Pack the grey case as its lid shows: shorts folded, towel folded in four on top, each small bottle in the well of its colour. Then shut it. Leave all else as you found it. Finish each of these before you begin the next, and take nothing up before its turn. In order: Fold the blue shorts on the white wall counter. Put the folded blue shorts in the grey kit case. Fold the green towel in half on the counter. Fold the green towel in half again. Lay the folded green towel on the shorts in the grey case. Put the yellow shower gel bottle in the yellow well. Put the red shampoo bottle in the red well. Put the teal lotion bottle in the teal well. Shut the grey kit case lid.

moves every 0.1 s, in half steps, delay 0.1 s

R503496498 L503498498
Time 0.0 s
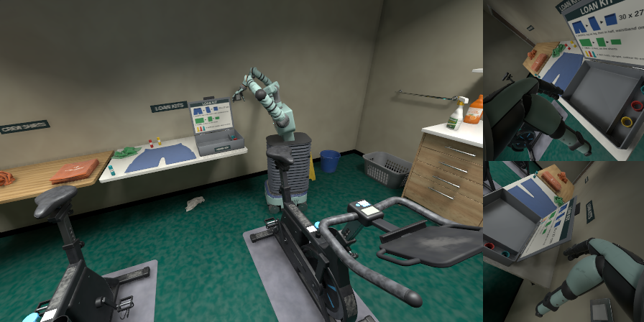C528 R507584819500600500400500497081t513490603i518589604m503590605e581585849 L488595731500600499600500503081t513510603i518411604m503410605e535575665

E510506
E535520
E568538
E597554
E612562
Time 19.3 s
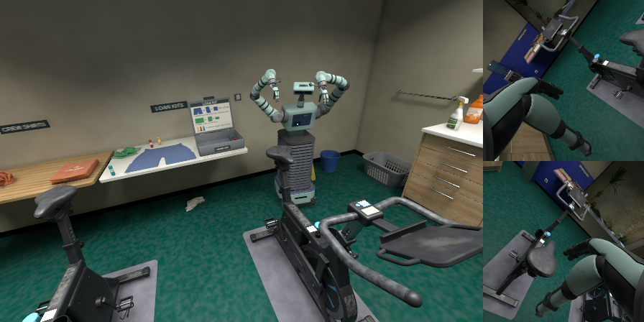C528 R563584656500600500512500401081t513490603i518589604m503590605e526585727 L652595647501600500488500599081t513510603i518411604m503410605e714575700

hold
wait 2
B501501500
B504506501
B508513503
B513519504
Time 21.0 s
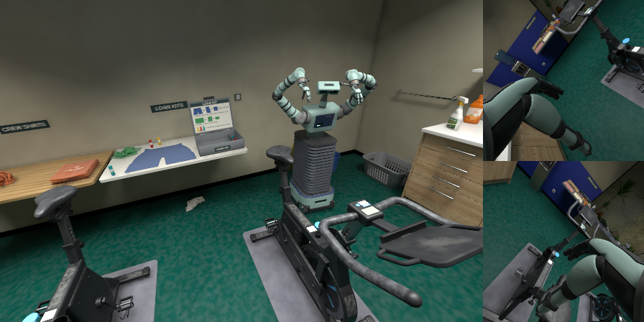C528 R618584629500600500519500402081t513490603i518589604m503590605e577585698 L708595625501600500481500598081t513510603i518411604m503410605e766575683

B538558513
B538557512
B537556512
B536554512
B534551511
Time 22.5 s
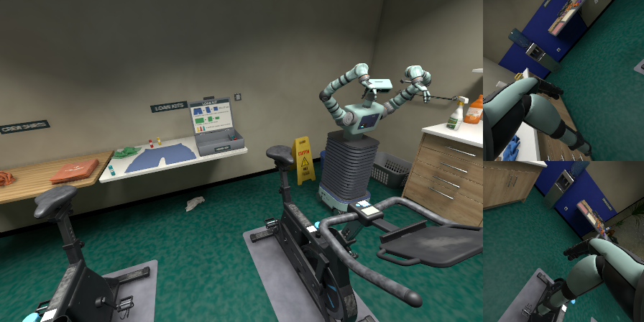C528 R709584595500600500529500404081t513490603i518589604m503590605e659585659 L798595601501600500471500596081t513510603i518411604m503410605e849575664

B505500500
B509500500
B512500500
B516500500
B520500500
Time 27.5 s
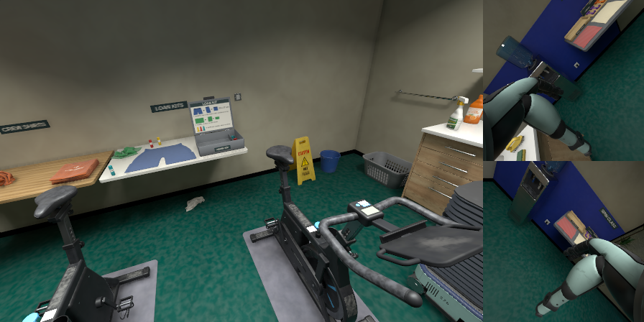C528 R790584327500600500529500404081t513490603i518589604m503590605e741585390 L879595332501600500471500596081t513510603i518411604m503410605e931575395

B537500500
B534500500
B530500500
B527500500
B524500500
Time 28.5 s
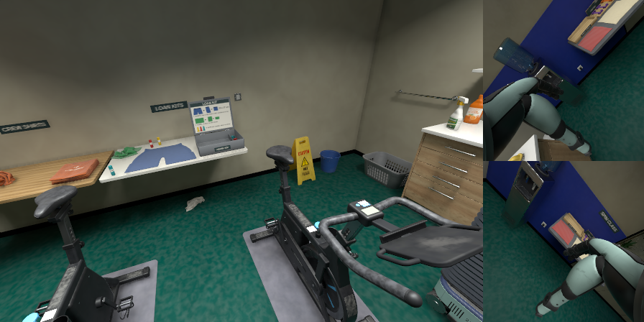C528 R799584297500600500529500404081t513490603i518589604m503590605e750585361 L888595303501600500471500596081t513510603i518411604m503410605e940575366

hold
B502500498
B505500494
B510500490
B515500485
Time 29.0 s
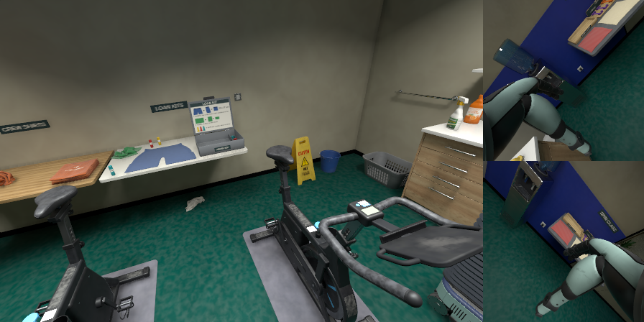C528 R798584296500600500528500404081t513490603i518589604m503590605e751585359 L888595301501600500472500596081t513510603i518411604m503410605e940575363

B520499480
B524499476
B528499471
B533499466
B537499462
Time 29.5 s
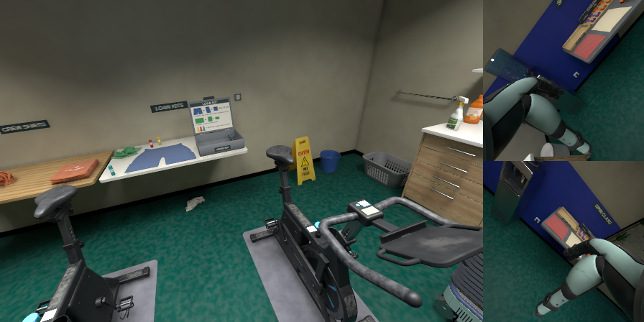C528 R792584288500600500520500402081t513490603i518589604m503590605e750585356 L882595286501600500480500598081t513510603i518411604m503410605e939575344

B541499458
B544498455
B548498451
B552498447
B554497444
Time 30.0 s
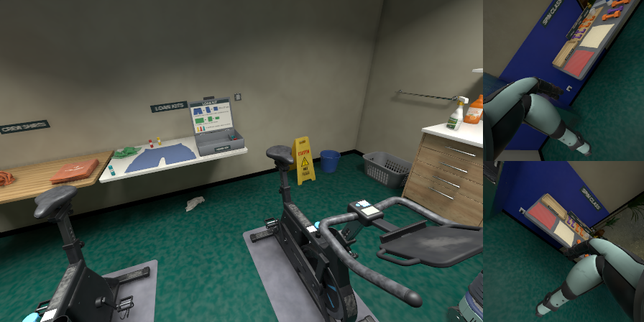C528 R778584277500600500503500400081t513490603i518589604m503590605e747585351 L866595259501600500497500600081t513510603i518411604m503410605e932575307

B557497442
B560497439
B562496436
B564496435
B565496434
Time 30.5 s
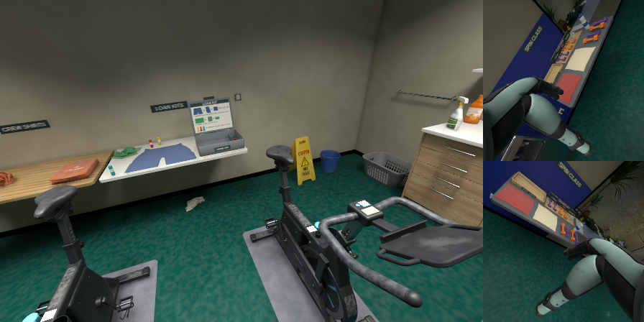C528 R755584265500600500480500402081t513490603i518589604m503590605e742585344 L837595228501600500520500598081t513510603i518411604m503410605e912575259

B567496432
B568496431
B568495430
B568495429
B568496430
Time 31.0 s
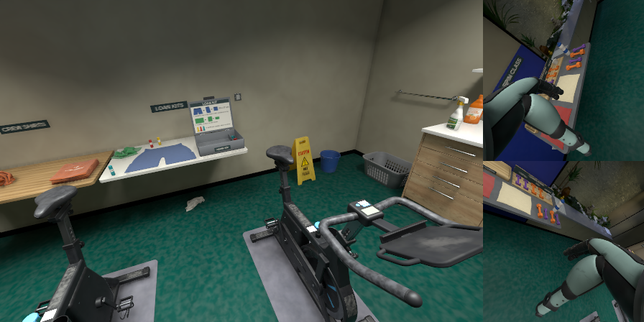C528 R727584259500600500455500411081t513490603i518589604m503590605e735585339 L795595201501600500545500589081t513510603i518411604m503410605e876575211

B568496430
B568496431
B567496432
B565496434
B563496435
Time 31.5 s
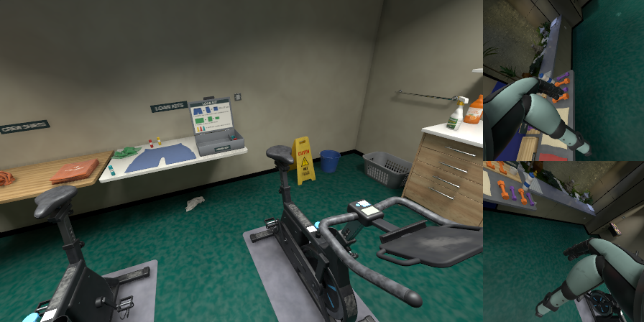C528 R697584260500600500433500426081t513490603i518589604m503590605e726585335 L747595186501600499567500574081t513510603i518411604m503410605e828575174

B561496437
B559496440
B556497442
B553498445
B551498449
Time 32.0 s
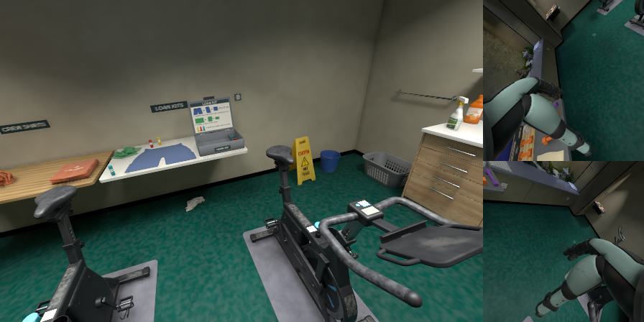C528 R671584269500600500417500444081t513490603i518589604m503590605e718585334 L702595185501600499583500556081t513510603i518411604m503410605e778575154

B548498452
B544498455
B539498459
B535498464
B532499468
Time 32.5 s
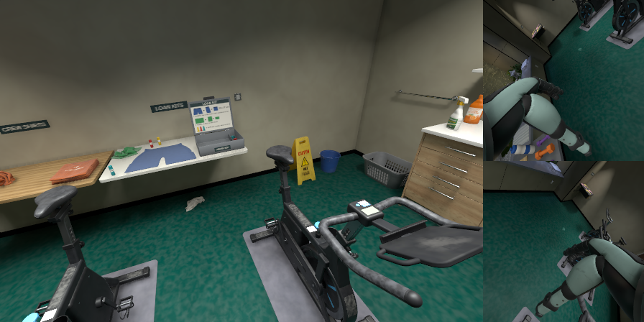C528 R653584278500600500408500460081t513490603i518589604m503590605e712585334 L669595190501600499592500540081t513510603i518411604m503410605e738575146

B528500472
B523500476
B518499481
B514499486
B509500491
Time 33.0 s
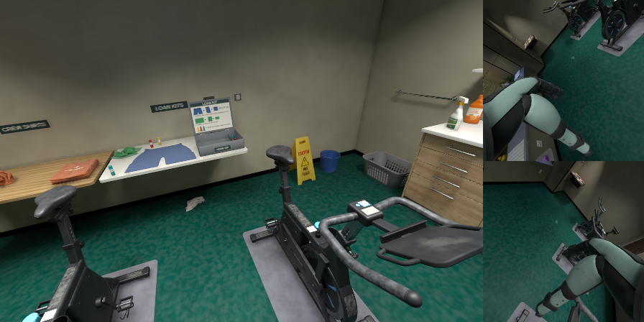C528 R644584285500600500405500470081t513490603i518589604m503590605e708585335 L651595196500600499595500530081t513510603i518411604m503410605e715575145

hold
hold
hold
hold
hold
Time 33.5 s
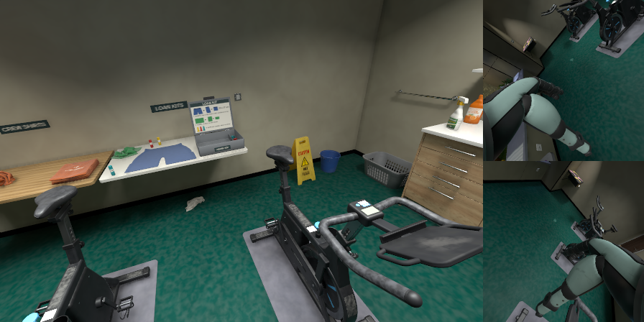C528 R644584287500600500404500472081t513490603i518589604m503590605e708585335 L649595197500600499596500528081t513510603i518411604m503410605e711575145

hold
E512506
E537518
E563531
E574537
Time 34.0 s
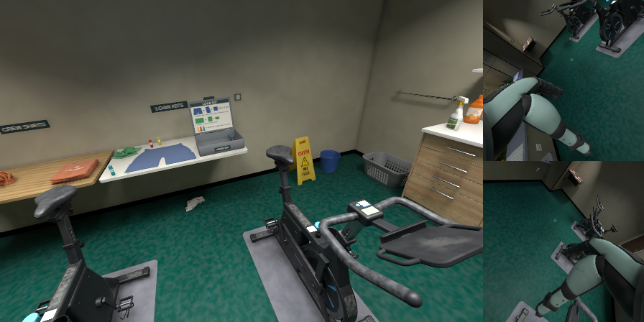C528 R643584287500600500404500472081t513490603i518589604m503590605e707585335 L648595197500600499596500528081t513510603i518411604m503410605e711575145

E563532
hold
hold
hold
hold
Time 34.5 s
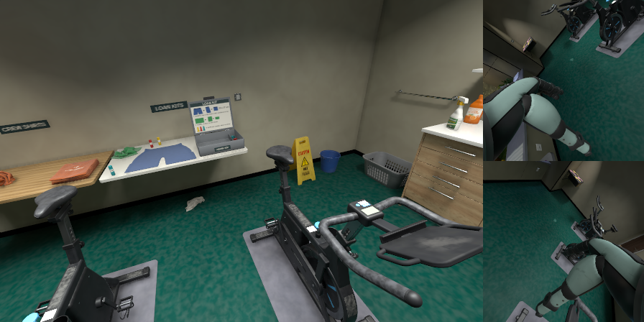C528 R643584287500600500404500472081t513490603i518589604m503590605e707585335 L648595197500600499596500528081t513510603i518411604m503410605e711575145

hold
hold
hold
B502500500
B506500500
B513501500
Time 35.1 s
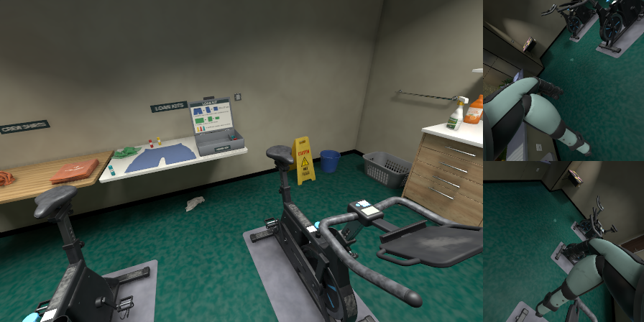C528 R643584287500600500404500472081t513490603i518589604m503590605e707585335 L648595197500600499596500528081t513510603i518411604m503410605e711575145

B522501500
B529501500
B535501500
B542502500
B548502500
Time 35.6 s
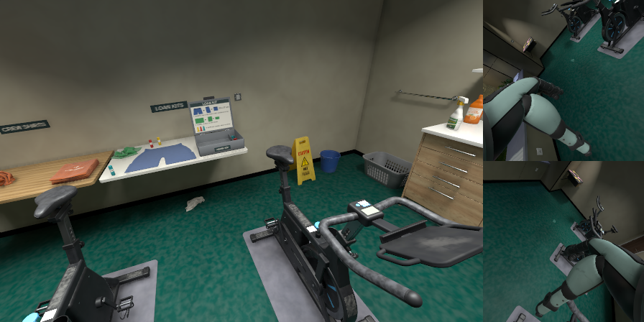C528 R628584282500600500404500472081t513490603i518589604m503590605e694585330 L633595192500600499596500528081t513510603i518411604m503410605e698575141

B552502501
B556502501
B561502500
B563502500
B565503501
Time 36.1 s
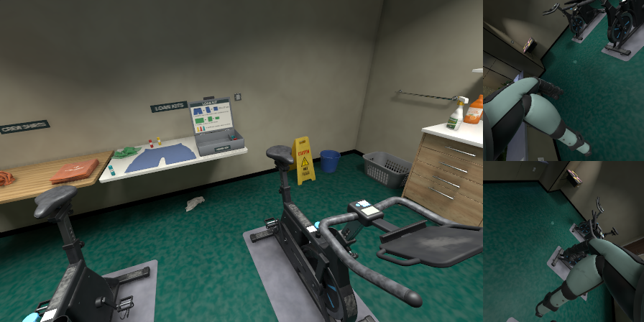C528 R599584272500600500404500472081t513490603i518589604m503590605e666585321 L604595182500600499596500528081t513510603i518411604m503410605e670575131

B566503501
B566502500
B564502500
B563503500
B560503500
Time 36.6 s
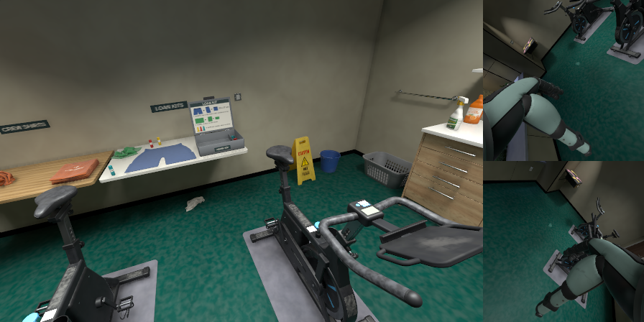C528 R564584260500600500404500471081t513490603i518589604m503590605e631585309 L569595170500600499596500529081t513510603i518411604m503410605e636575119

B556502501
B553502501
B548502500
B541501500
B535501500
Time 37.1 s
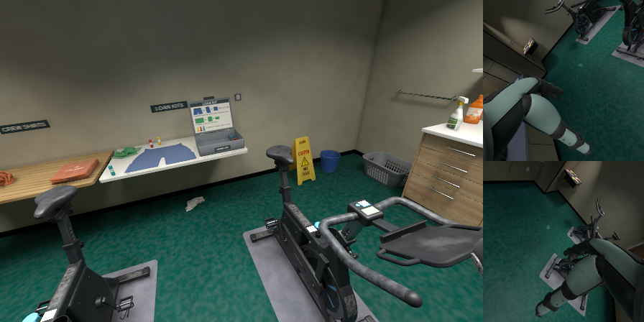C528 R536584250500600500404500471081t513490603i518589604m503590605e602585299 L541595160500600499596500529081t513510603i518411604m503410605e607575109

B528501500
B521501500
B514501500
hold
B503500499
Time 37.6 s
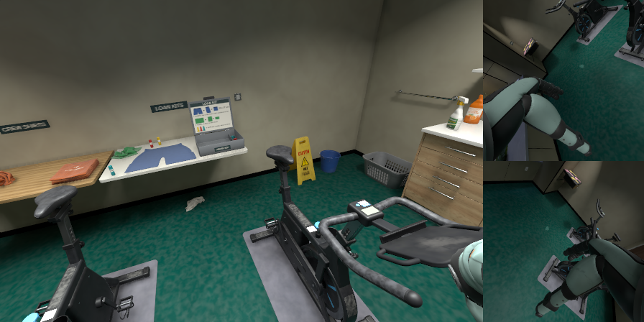C528 R524584246500600500404500471081t513490603i518589604m503590605e589585294 L529595156500600499596500529081t513510603i518411604m503410605e593575104

B505500495
B510500490
B515500485
B519499480
B524499476
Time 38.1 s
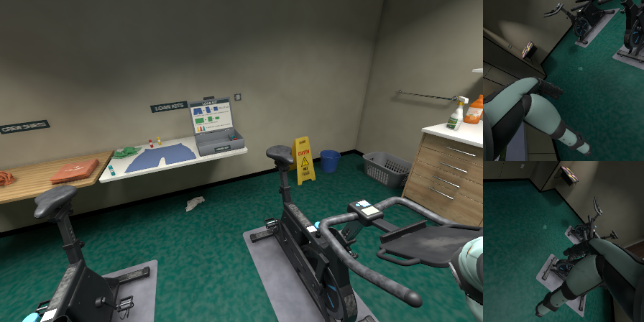C528 R522584248500600500403500475081t513490603i518589604m503590605e587585294 L524595159500600499597500525081t513510603i518411604m503410605e586575104

B529499472
B533499468
B536499464
B540499460
B544498457
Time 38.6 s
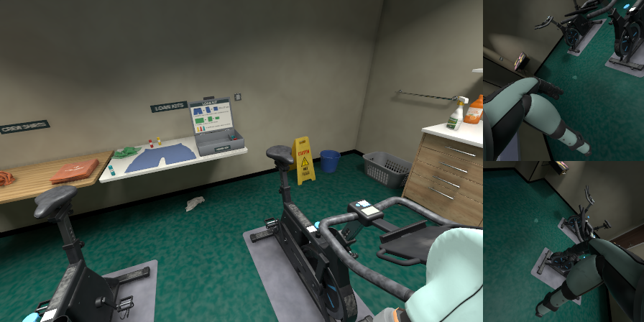C528 R512584258500600500401500487081t513490603i518589604m503590605e583585296 L503595169500600499599500513081t513510603i518411604m503410605e560575107

B548498453
B551498449
B555498446
B557497444
B559497442
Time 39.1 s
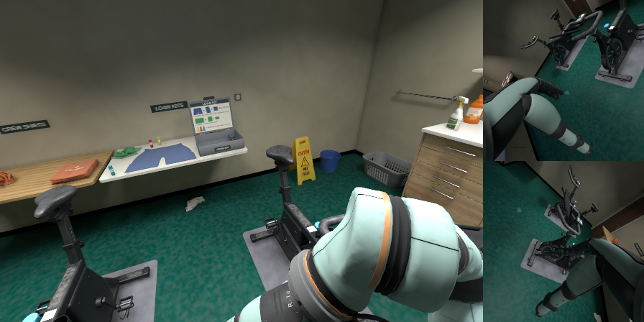C528 R499584276500600500400500506081t513490603i518589604m503590605e576585299 L473595190500600499600500494081t513510603i518411604m503410605e518575118

B562497440
B564496438
B565496436
B566496434
B567496433
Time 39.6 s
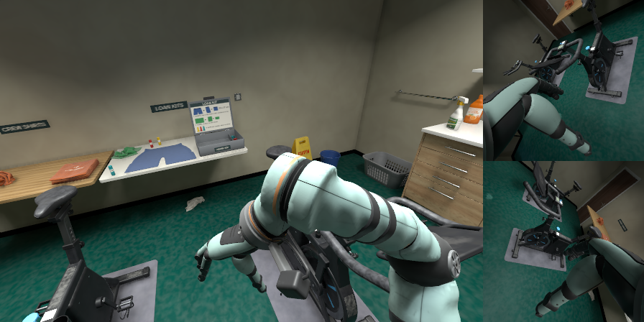C528 R487584301500600500405500530081t513490603i518589604m503590605e568585304 L441595224500600499595500470081t513510603i518411604m503410605e469575143

B568496433
B569496433
B568495433
B568495433
B568496433
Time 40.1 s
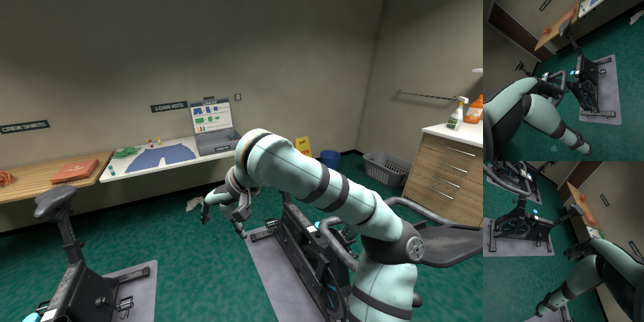C528 R483584330500600500416500554081t513490603i518589604m503590605e562585313 L418595268500600499584500446081t513510603i518411604m503410605e424575182

B567496434
B565496436
B564496437
B562497439
B559497441
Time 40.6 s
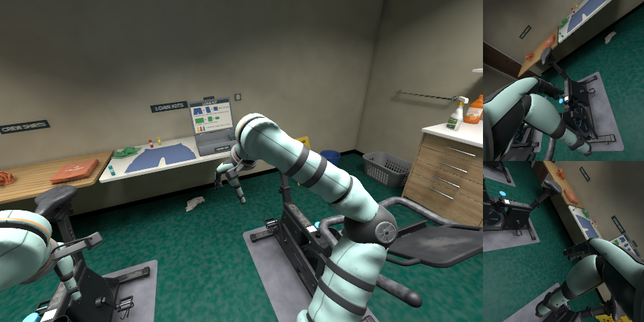C528 R486584359500600500432500573081t513490603i518589604m503590605e558585322 L408595315499600499568500427081t513510603i518411604m503410605e392575230

B557497443
B555497446
B552497449
B549498452
B545498456
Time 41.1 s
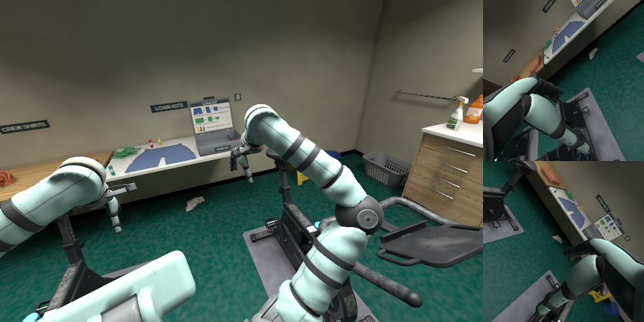C528 R494584382500600500449500586081t513490603i518589604m503590605e557585330 L408595355499600499551500414081t513510603i518411604m503410605e374575277

B541498459
B538499463
B534499467
B529499471
B525500475
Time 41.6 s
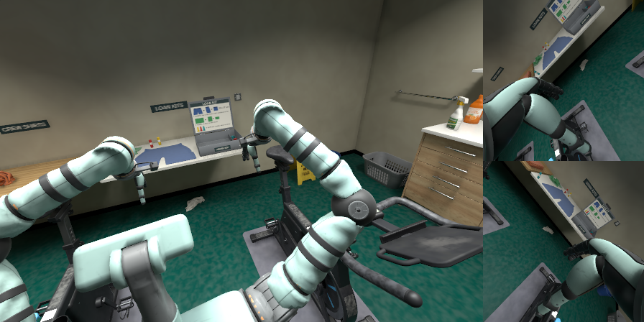C528 R502584396500600500462500593081t513490603i518589604m503590605e557585336 L414595382499600500538500407081t513510603i518411604m503410605e368575312

B521500480
B516500484
B511500488
B507500493
hold
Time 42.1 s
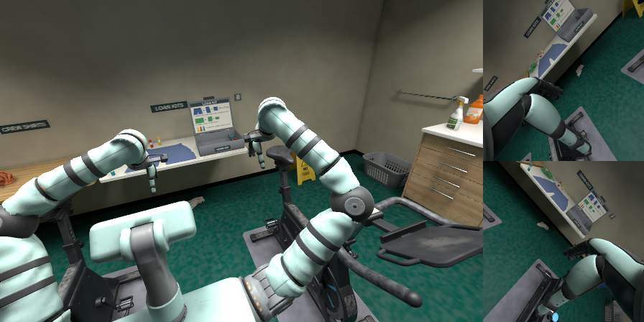C528 R507584402500600500468500595081t513490603i518589604m503590605e557585339 L417595394499600500532500405081t513510603i518411604m503410605e367575328

B503500500
B506500500
B509500500
B513500500
B518500500
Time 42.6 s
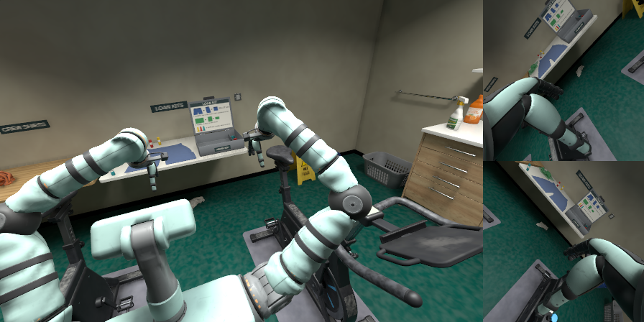C528 R506584404500600500468500595081t513490603i518589604m503590605e556585342 L417595397499600500532500405081t513510603i518411604m503410605e367575332

B522500500
B525500500
B529500500
B532500500
B536500500
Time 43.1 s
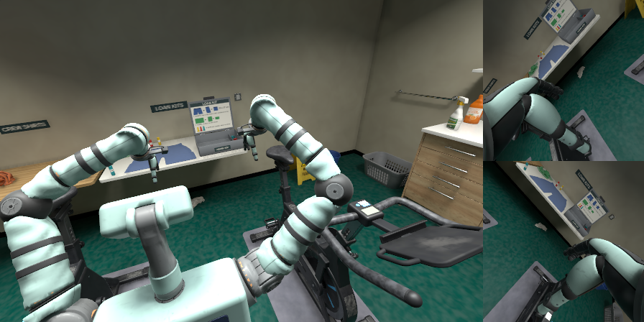C528 R502584418500600500469500595081t513490603i518589604m503590605e552585354 L412595410499600500531500405081t513510603i518411604m503410605e362575344

B539500500
B542500500
B546500500
B549500500
B551500500
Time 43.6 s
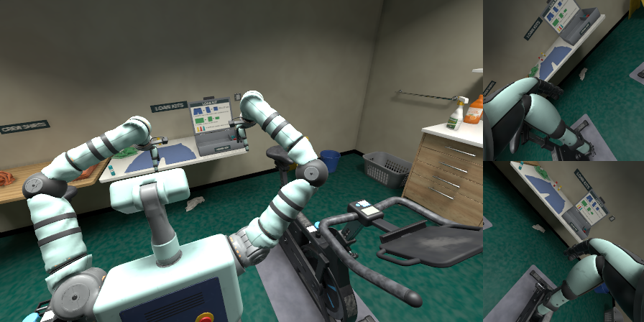C528 R494584440500600500469500595081t513490603i518589604m503590605e545585375 L405595432499600500531500405081t513510603i518411604m503410605e355575366

B554500500
B556500500
B558500499
B560500499
B563500500
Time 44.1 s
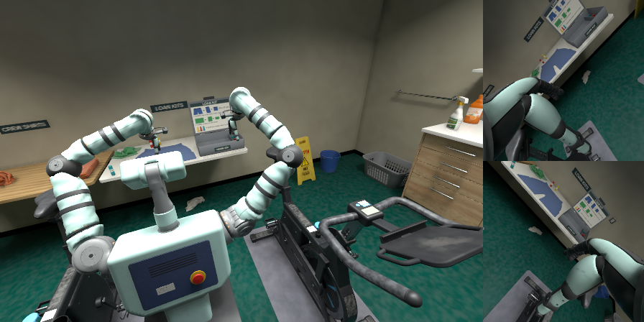C528 R484584470500600500469500595081t513490603i518589604m503590605e535585404 L395595462499600500531500405081t513510603i518411604m503410605e346575395

B564500500
B565500500
B567500500
B568500500
B568500500
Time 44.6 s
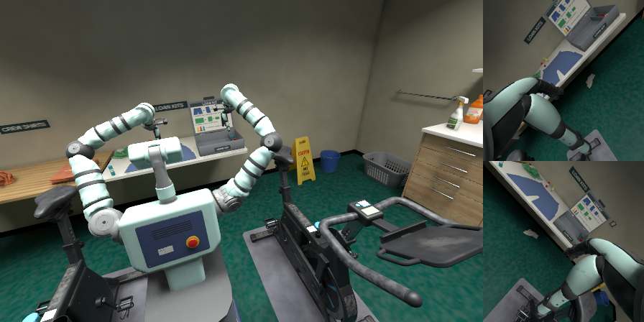C528 R473584505500600500469500595081t513490603i518589604m503590605e524585439 L384595497499600500531500405081t513510603i518411604m503410605e334575429

B569500499
B570500499
B570500500
B569500500
B569500500
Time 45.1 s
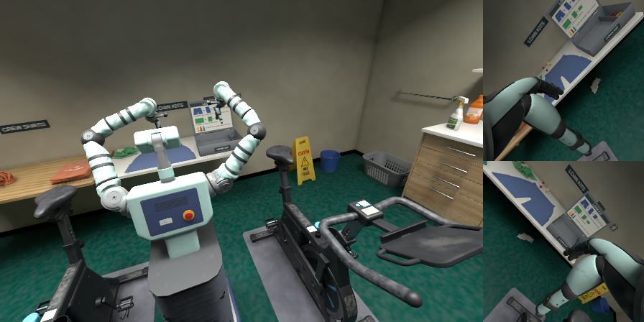C528 R461584542500600500469500595081t513490603i518589604m503590605e512585475 L371595534499600500531500405081t513510603i518411604m503410605e322575466

B569500500
B568499499
B567500499
B566500500
B564500500
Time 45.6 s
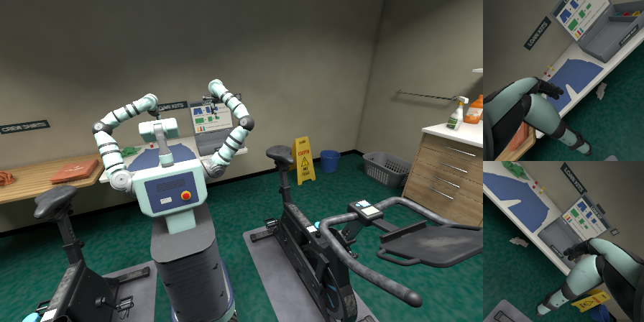C528 R449584578500600500469500595081t513490603i518589604m503590605e500585512 L360595571499600500531500405081t513510603i518411604m503410605e310575503

B562500500
B561500500
B559500500
B556500500
B554500500
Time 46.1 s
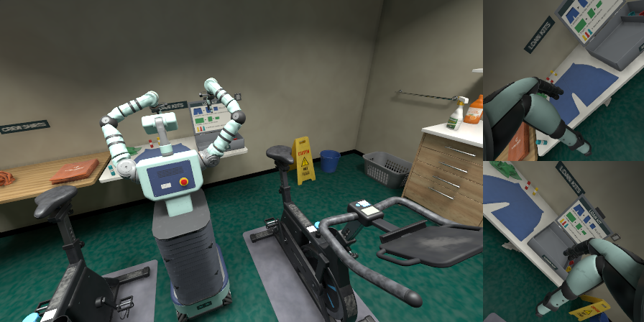C528 R438584611500600500469500595081t513490603i518589604m503590605e489585545 L349595603499600500531500405081t513510603i518411604m503410605e300575536

B552500499
B549500499
B546500500
B543500500
B540500500
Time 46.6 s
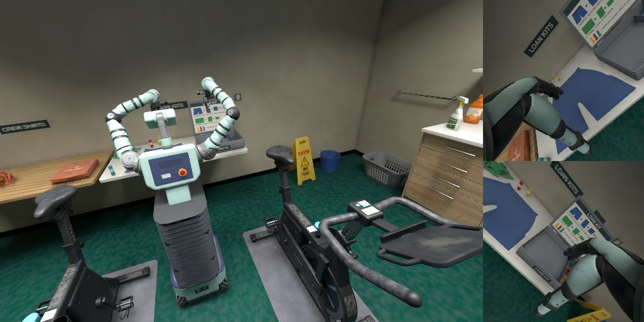C528 R430584637500600500469500595081t513490603i518589604m503590605e481585571 L341595629499600500531500405081t513510603i518411604m503410605e291575563

B537500500
B533500500
B530500500
B526500500
B522500500
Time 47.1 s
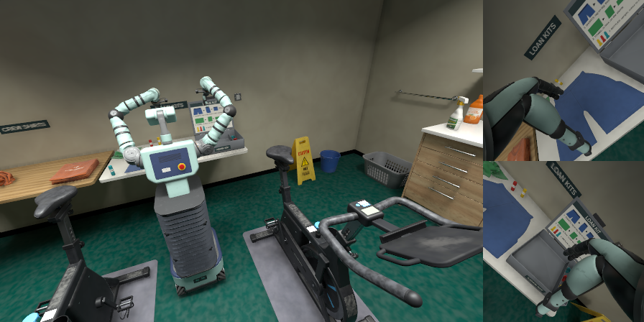C528 R424584655500600500469500595081t513490603i518589604m503590605e474585590 L335595647499600500531500405081t513510603i518411604m503410605e285575582

B519500500
B515500500
B511500500
B507500500
hold
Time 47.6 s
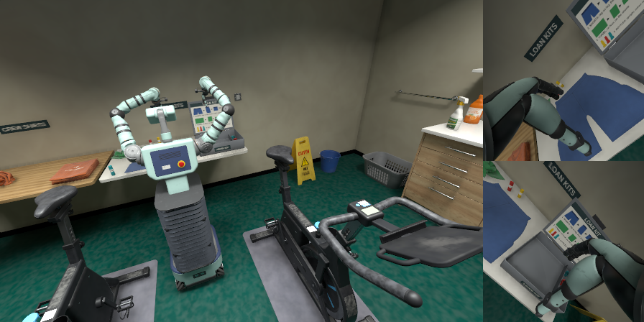C528 R421584663500600500469500595081t513490603i518589604m503590605e471585600 L332595656499600500531500405081t513510603i518411604m503410605e282575591

hold
hold
hold
hold
hold
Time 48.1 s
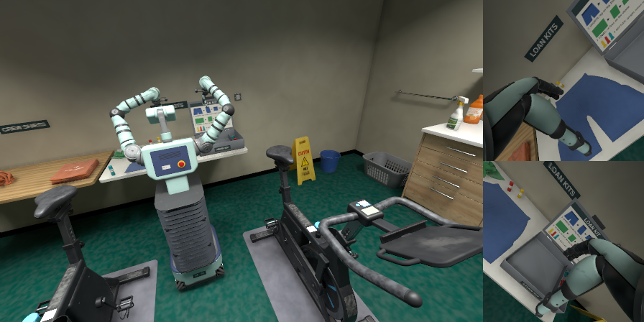C528 R422584663500600500469500595081t513490603i518589604m503590605e471585600 L332595656499600500531500405081t513510603i518411604m503410605e281575592

R498506499e499508508 L498506499e500506500
R497522501e500528519 L497522501e500518500
R497538503498500499500e500554536 L497538501498500499500e499532504
R494548504e506578563 L497550503e496542507
R493560515496500499500e505582571 L497552503e494542506
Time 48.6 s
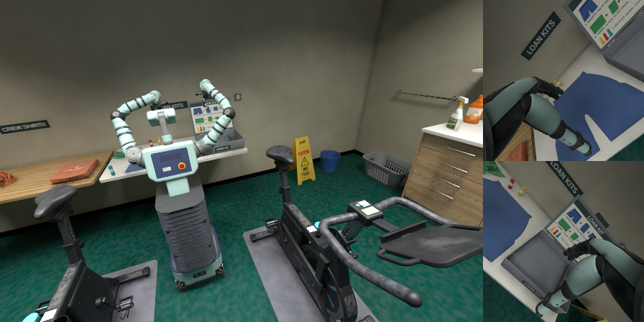C528 R421591664500600499469501595081t513490603i518589604m503590605e472592605 L332603656499600499531499405081t513510603i518411604m503410605e281579592

R492562523494500498500e497566552 L498542499e494540504
R490560524494500498500e490552535 L500534494e496538505
R488560523492500497500e487548532 L499530491e498538506
R487566527492500497500e487550533 L499530491e498540506
R489564528492500497500e485550533 L501526492e501540503
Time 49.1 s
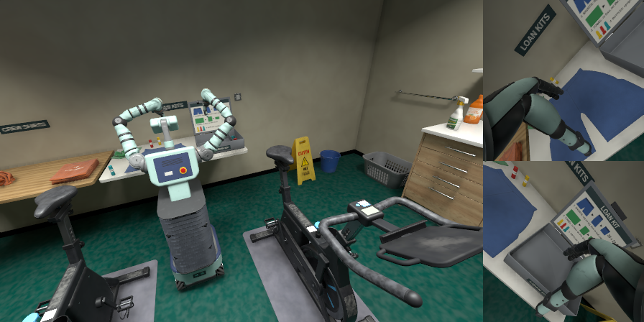C528 R419610672502600493469507595081t513490603i518589604m503590605e471610618 L332615657499600499531499405081t513510603i518411604m503410605e280590593

R493544521494500498500e482544528 L501514492502500501500e503538503
L501500490e503522503
R497496495 L501492490
hold
hold
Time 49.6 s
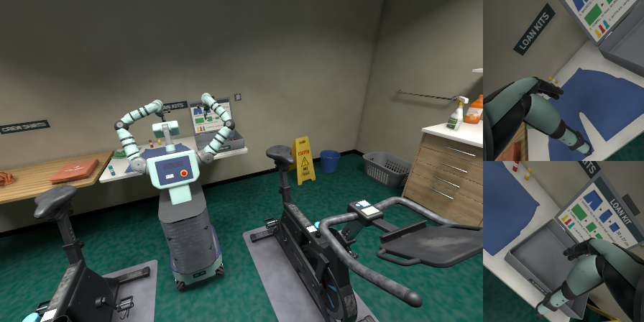C528 R417618676503599490469510595081t513490603i518589604m503590605e469619623 L332617656499600500531500405081t513510603i518411604m503410605e280596593

hold
E500502
E500513
E500526
E500530
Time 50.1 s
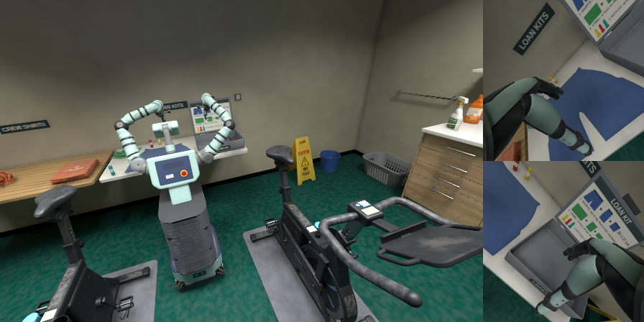C528 R417618676503599490469511595081t513490603i518589604m503590605e469619624 L332618656499600500531500405081t513510603i518411604m503410605e280596593

hold
hold
hold
hold
hold
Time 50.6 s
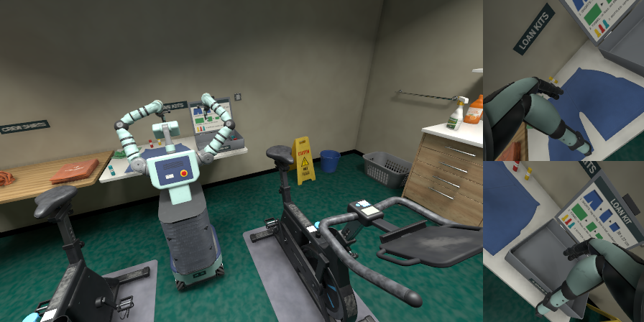C528 R417618676503599490469510595081t513490603i518589604m503590605e469619624 L332618656499600500531500405081t513510603i518411604m503410605e280596593

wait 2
R499494496 L499492496
R501480492e499470477 L501478492502500501500e502482494
R502460488502500501500e499438453 L500462487e506458483
R501446485e495420447 L501448485e509446480
R499444489e484416453 L499444489502500501500e511448487
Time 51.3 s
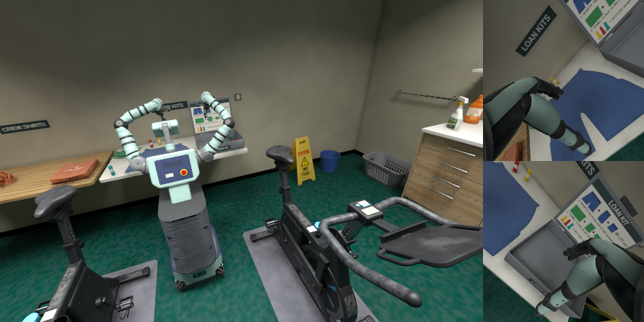C528 R418613675503599490469510595081t513490603i518589604m503590605e468612618 L332613655499600500531501405081t513510603i518411604m503410605e281592590

R499450497e483422463 L498450499e509454492
R498460506e488432473 L496460505e506458496
R497464508e489438477 L497464508e504460495
R497466503e490440480 L496468505499500497500e503460497
R496476501500500500500e497446484 L497478501e498464499
